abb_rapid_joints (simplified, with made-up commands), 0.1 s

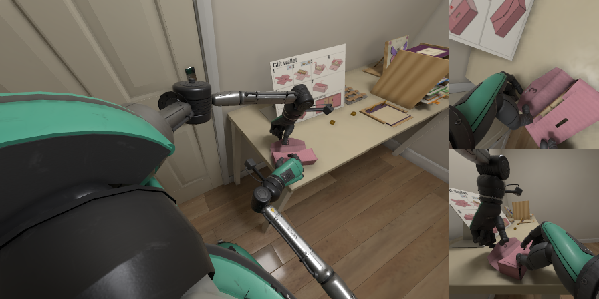R joints 35 -1 -80 81 -55 -77 134, 488 159 53, 74 41 -53, 66 -55 50, 6, tips 16 32 124, 16 62 126, 6 44 75, -9 40 66, -22 39 60. L joints 78 36 -84 73 64 -86 74, 559 219 34, -41 -15 -90, -69 -59 42, 14, tips 17 -26 106, 17 -67 107, 6 -43 74, -10 -40 66, -21 -39 60. Torso joints 264. Base. Head 45 45. Camera 101 57 515, 43 50 -75, 70 -71 -7
T_ROB_R: MoveAbsJ [35.1,-0.7,-79.7,81.2,-54.7,-77.3,133.8], v10, fine, tool0;
T_ROB_R: g_MoveTo 6.1;
T_ROB_R: Set_thumb [15.7,31.7,124.3];
T_ROB_R: Set_index [15.6,61.8,125.5];
T_ROB_R: Set_middle [6.3,43.8,74.5];
T_ROB_R: Set_ring [-9.5,40.0,66.4];
T_ROB_R: Set_little [-21.5,38.7,60.1];
T_ROB_L: MoveAbsJ [78.1,36.1,-83.9,72.6,63.7,-85.8,74.3], v10, fine, tool0;
T_ROB_L: g_MoveTo 14.0;
T_ROB_L: Set_thumb [17.3,-26.3,106.4];
T_ROB_L: Set_index [17.2,-67.4,107.4];
T_ROB_L: Set_middle [6.4,-43.1,74.4];
T_ROB_L: Set_ring [-9.6,-40.0,66.4];
T_ROB_L: Set_little [-21.3,-39.3,59.8];
Set_torso [264.4];
Set_base [0.0,0.0,0.0];
Set_head [44.7,44.8];

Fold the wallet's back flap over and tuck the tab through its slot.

T_ROB_R: MoveAbsJ [35.1,-0.8,-79.8,80.5,-54.7,-77.2,134.0], v40, fine, tool0;
T_ROB_R: g_MoveTo 16.0;
T_ROB_R: Set_thumb [9.5,22.7,125.7];
T_ROB_R: Set_index [15.5,62.2,125.6];
T_ROB_R: Set_middle [6.3,43.9,74.6];
T_ROB_R: Set_ring [-9.5,40.1,66.5];
T_ROB_R: Set_little [-21.4,38.6,60.1];
T_ROB_L: MoveAbsJ [77.9,36.2,-84.1,74.8,63.5,-86.3,76.2], v100, fine, tool0;
T_ROB_L: g_MoveTo 14.2;
T_ROB_L: Set_thumb [17.2,-26.6,106.4];
T_ROB_L: Set_index [16.5,-67.4,107.3];
T_ROB_L: Set_middle [6.4,-43.1,74.5];
T_ROB_L: Set_ring [-9.7,-40.0,66.5];
T_ROB_L: Set_little [-21.2,-39.3,59.9];
Set_base [0.1,0.1,0.0];
Set_head [44.6,44.8];
